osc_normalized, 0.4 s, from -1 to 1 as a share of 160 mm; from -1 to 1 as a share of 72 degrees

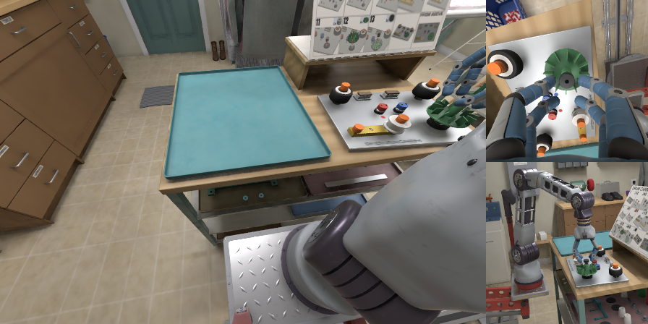R 579 -386 99, -1 0 -100, -98 22 1, 33, tips 19 -24 147, 18 25 147, -18 20 146, -18 -20 146. Base. Camera 318 179 317, 57 -9 -81, -16 -99 0

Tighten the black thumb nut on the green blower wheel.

[-0.091, -0.032, -0.001, 0.007, -0.005, 0.709, 0.46, 0.000, 0.000, 0.000, 0.000, -0.004, -0.006, 0.000, 0.000, 0.000, 0.000, -0.007, 0.000, 0.000, 0.000, 0.000]
